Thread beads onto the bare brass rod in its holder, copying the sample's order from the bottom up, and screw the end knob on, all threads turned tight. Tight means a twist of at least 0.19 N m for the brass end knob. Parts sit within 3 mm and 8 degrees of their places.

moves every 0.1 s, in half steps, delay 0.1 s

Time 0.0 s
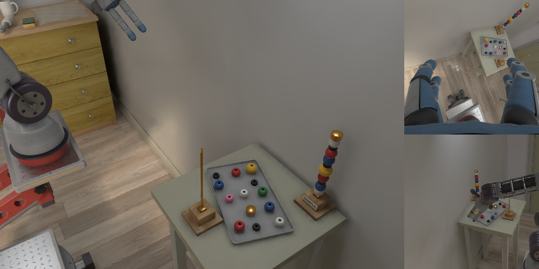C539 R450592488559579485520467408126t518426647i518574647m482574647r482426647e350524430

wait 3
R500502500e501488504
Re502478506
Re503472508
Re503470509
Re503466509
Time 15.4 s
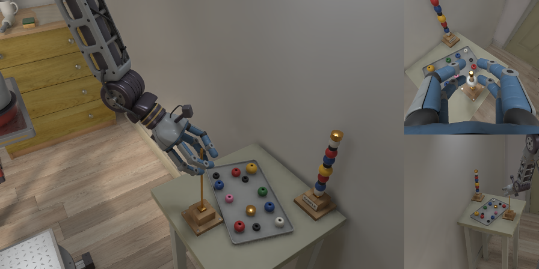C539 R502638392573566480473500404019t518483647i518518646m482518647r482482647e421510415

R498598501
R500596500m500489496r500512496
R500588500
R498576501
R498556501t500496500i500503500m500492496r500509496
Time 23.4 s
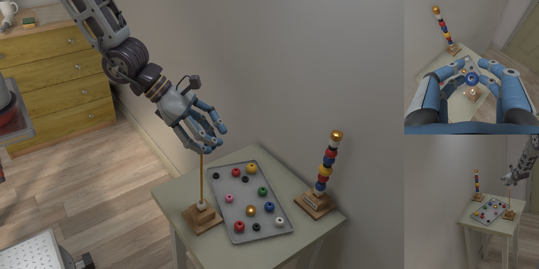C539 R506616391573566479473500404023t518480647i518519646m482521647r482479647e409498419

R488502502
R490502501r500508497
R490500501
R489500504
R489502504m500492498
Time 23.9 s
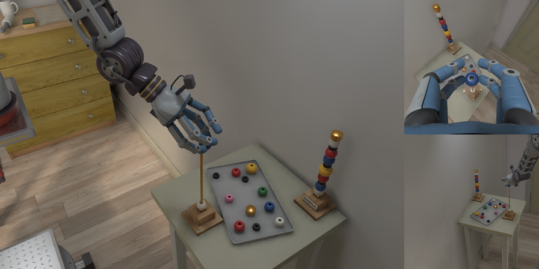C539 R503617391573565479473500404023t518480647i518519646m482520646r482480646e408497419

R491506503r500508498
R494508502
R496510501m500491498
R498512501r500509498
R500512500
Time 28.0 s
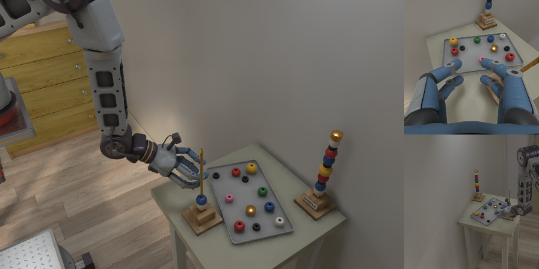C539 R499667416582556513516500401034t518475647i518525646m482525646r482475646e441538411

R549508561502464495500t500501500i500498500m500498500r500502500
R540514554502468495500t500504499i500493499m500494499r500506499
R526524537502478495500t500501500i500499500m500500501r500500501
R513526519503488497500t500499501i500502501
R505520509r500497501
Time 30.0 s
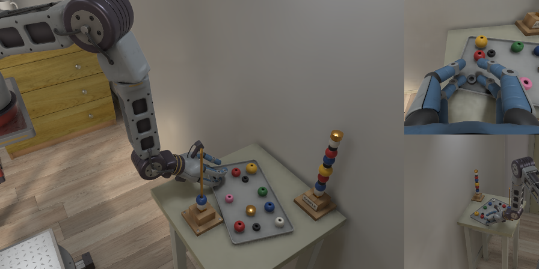C539 R512683432576552539545500411019t518482646i518518646m482518646r482482646e449558412

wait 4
Rr500502500
R500498500
R499488498
R501472496500502500500m500498500
R500446489500508500500
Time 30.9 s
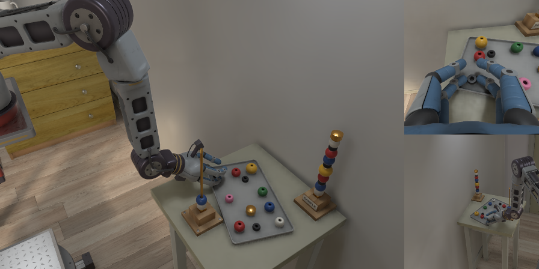C539 R512682432576552538545500411018t518483647i518517647m482518647r482483647e448557413

R500426481500516500500
R499412473500522500500m500498499
R499406466500526500500r500502499
R498402465500528500500m500498499
R498402465500530500500
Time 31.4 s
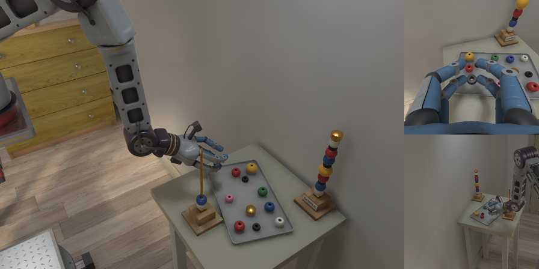C539 R511661425582552525529500404018t518483647i518517647m482517647r482483647e442539415

R499402468498528501500
R499402468499528503500
R499402468501528502500
R498404465500528500500m500497499
R496408459498528501500r500503499
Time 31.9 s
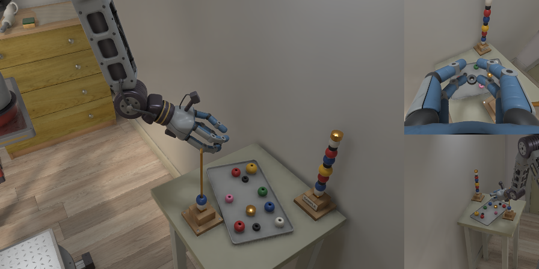C539 R511635416585552504504501400018t518483647i518517647m482517647r482483647e428516420

R497412450498528501500
R495426434500528500500
R493444422499526498500
R486470420499524498500
R480490431499518498500
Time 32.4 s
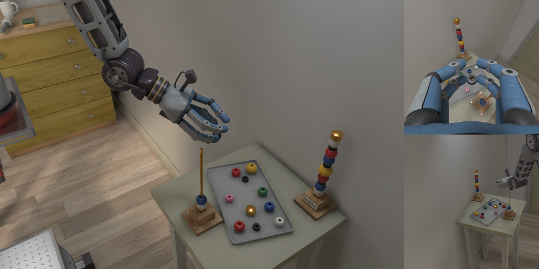C539 R509616399584552483480500402018t518483647i518517647m482517647r482483647e414501422

R478504455500512500500
R478506480
hold
R496502499
R498502501
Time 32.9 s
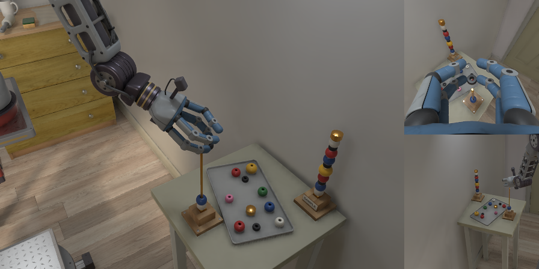C539 R504616391582552477473500404018t518483647i518517647m482517647r482483647e411500418

hold
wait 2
R498500501
R494500502m500497499
R492500503
R491500503
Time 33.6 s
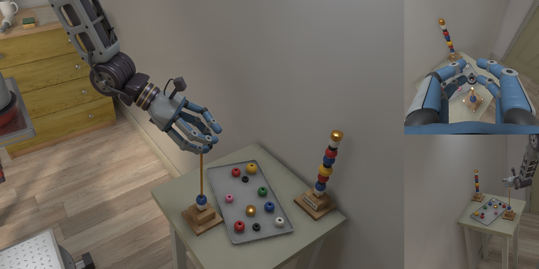C539 R504617391582552477473500404018t518483647i518517647m482517647r482483647e411500418

R490502501
R490502501
R490502501r500504499
R491504503
R494506502
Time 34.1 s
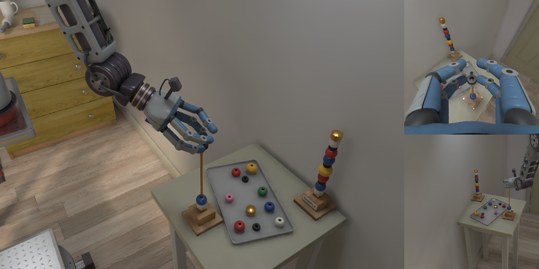C539 R501617392582552477473500404018t518483647i518517647m482517647r482483647e411500418

R498510501
R497510499
R500510500
R500510500r500503499
R500512500
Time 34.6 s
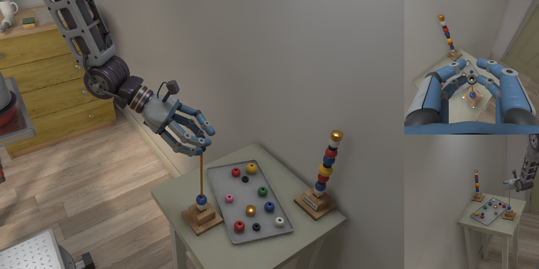C539 R500619392582552477473500404018t518483647i518517647m482517647r482483647e412501418

Rm500496499
R500504500
hold
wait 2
R500512500
R500530500
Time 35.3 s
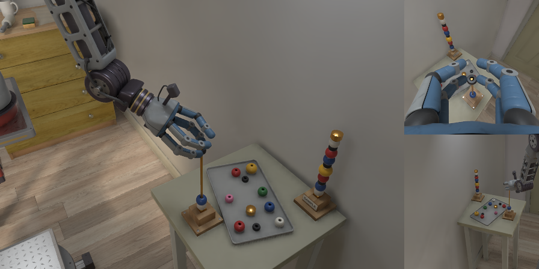C539 R500621392582552477473500404018t518483647i518517647m482517647r482483647e413502418

R500552500
R500568500
R500582500
R500592500
R498596501
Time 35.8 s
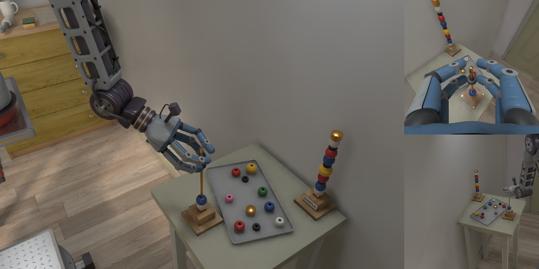C539 R500635392582552477473500404018t518483647i518517647m482517647r482483647e424512415

R498594501
R498580501
R498566501t500498500i500502500m500498499r500502499
R500546500t500495500i500505500m500502499r500498499
R500528500t500495500i500505500m500504499r500496499
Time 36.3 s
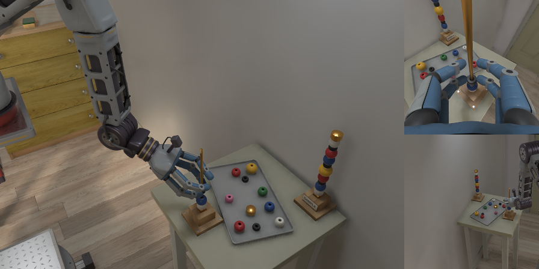C539 R500657392582552477473500404018t518483647i518517647m482517647r482483647e437531411

R500512500t500496500i500504500m500505499r500495500
Rm500504501
hold
hold
R483494506500502500500t500498500i500502500m500502500r500498500
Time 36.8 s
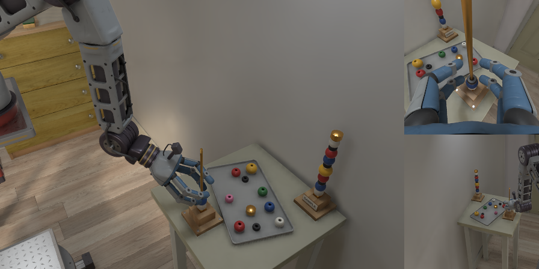C539 R500661392582552477473500404029t518477647i518523647m482523647r482478646e439535410

R464492513t500495500i500505500m500505500r500495500
R446496528
R445506541499500503500
R470514559499496504500
R507520568502492506500
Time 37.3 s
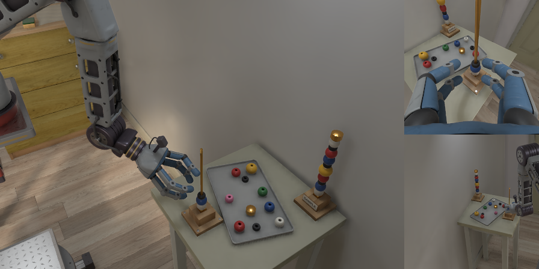C539 R490661399582553476473500404039t518472647i518527647m482527647r482473646e439534413

R545520573503488508500
R569516573501486508500
R583514572501484508500
R588512568501482510500
R591510565501482510500
